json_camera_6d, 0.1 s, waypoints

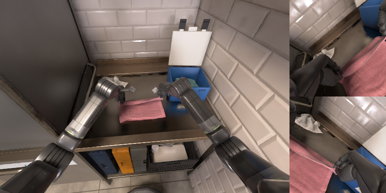R 98 3 744, -9 62 78, -19 -78 60, 0, tips 15 50 120, 24 55 126, 3 53 125, -13 48 122, -28 50 110. L -128 23 727, 5 67 74, 0 74 -67, 0, tips 16 -38 125, 22 -53 126, 2 -50 125, -13 -47 121, -28 -49 109. Base. Head -6 46. Camera 1475, 0 -70 -72
{"right": {"position": [0.098, 0.003, 0.744], "rotation": [-0.977, 0.096, -0.188, -0.192, -0.780, 0.596], "gripper": 0.000, "thumb": [0.015, 0.050, 0.120], "index": [0.024, 0.055, 0.126], "middle": [0.003, 0.053, 0.125], "ring": [-0.013, 0.048, 0.122], "little": [-0.028, 0.050, 0.110]}, "left": {"position": [-0.128, 0.023, 0.727], "rotation": [0.999, -0.035, -0.040, -0.001, 0.739, -0.674], "gripper": 0.000, "thumb": [0.016, -0.038, 0.125], "index": [0.022, -0.053, 0.126], "middle": [0.002, -0.050, 0.125], "ring": [-0.013, -0.047, 0.121], "little": [-0.028, -0.049, 0.109]}, "base": [0.000, 0.000, 0.000], "head": [-0.098, 0.798]}

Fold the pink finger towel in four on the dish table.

{"right": {"position": [0.101, 0.029, 0.732], "rotation": [-0.979, 0.087, -0.184, -0.183, -0.769, 0.612], "gripper": 0.000, "thumb": [0.019, 0.073, 0.107], "index": [0.020, 0.036, 0.117], "middle": [0.005, 0.043, 0.121], "ring": [-0.013, 0.049, 0.122], "little": [-0.028, 0.051, 0.110]}, "left": {"position": [-0.126, 0.047, 0.715], "rotation": [0.999, -0.040, -0.035, 0.002, 0.689, -0.724], "gripper": 0.000, "thumb": [0.020, -0.076, 0.104], "index": [0.019, -0.030, 0.115], "middle": [0.005, -0.040, 0.120], "ring": [-0.013, -0.048, 0.122], "little": [-0.028, -0.050, 0.109]}, "base": [0.000, 0.000, 0.000], "head": [-0.083, 0.800]}
